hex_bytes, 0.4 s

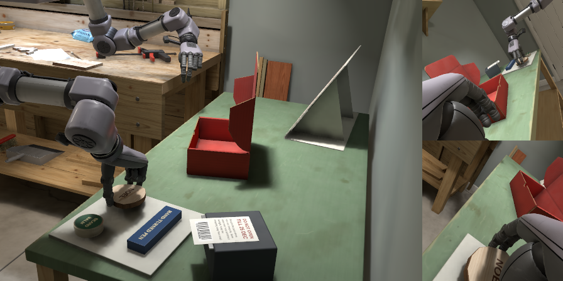R -173 477 802, 0 100 0, 43 0 90, 73, tips 15 7 125, 25 91 125, 5 99 125, -12 41 57, -27 38 52. L -73 373 1419, -2 92 -39, -19 38 91, 33, tips 15 -23 124, 23 -70 125, 5 -71 126, -11 -40 66, -27 -38 60. Base. Camera 515, 2 39 92, 100 -5 0

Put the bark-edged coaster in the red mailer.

71FA3A5058008008006448008008008008008008008008007FF80C7F27FF80C7F3800800800800800800A93800800800800800800800800800800800800800800800800800800
